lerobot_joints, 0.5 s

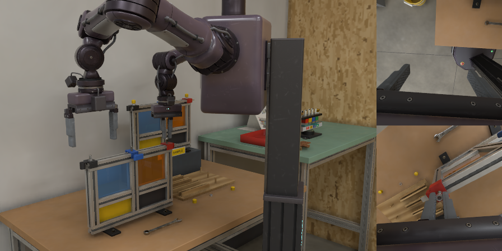R joints 103 61 -115 130 -76 -3 -149, 348 -225 1014, 0 0 -100, 81 59 0, 12. L joints 146 69 -140 129 -82 16 -67, 363 305 1116, 0 0 -100, -50 -87 0, 110. Torso joints 840. Base. Camera -164 1223 1344, 28 -94 -19, -96 -28 -1
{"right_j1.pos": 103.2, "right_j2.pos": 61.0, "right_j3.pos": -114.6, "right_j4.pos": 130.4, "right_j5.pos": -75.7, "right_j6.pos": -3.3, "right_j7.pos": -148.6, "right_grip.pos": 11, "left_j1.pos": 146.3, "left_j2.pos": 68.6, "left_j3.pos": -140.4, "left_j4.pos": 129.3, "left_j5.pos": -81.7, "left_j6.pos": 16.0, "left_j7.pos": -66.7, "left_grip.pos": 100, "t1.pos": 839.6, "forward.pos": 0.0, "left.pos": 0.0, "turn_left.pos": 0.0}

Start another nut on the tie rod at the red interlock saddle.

{"right_j1.pos": 102.4, "right_j2.pos": 60.7, "right_j3.pos": -114.9, "right_j4.pos": 129.8, "right_j5.pos": -75.2, "right_j6.pos": -4.1, "right_j7.pos": -149.0, "right_grip.pos": 0, "left_j1.pos": 146.2, "left_j2.pos": 68.5, "left_j3.pos": -140.4, "left_j4.pos": 129.3, "left_j5.pos": -81.6, "left_j6.pos": 16.1, "left_j7.pos": -66.7, "left_grip.pos": 100, "t1.pos": 839.5, "forward.pos": 0.0, "left.pos": 0.0, "turn_left.pos": 0.0}
